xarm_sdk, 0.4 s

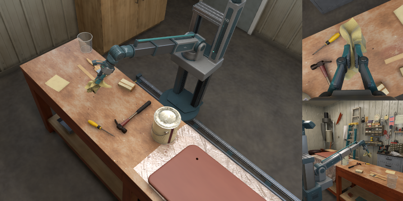R 925 -114 1166, 53 -21 -82, -37 -93 -1, 7. Base. Camera 1581 803 2383, -50 -37 -78, -68 72 9
arm.set_servo_cartesian([924.8, -113.6, 1165.8, -179.6, -34.5, -22.1])
arm.set_gripper_position(61)
base.move(0.0, 0.0, 0.0)

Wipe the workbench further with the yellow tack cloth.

arm.set_servo_cartesian([932.3, -230.1, 1145.8, -180.0, -34.8, -29.4])
arm.set_gripper_position(49)
base.move(0.0, -0.1, 0.0)
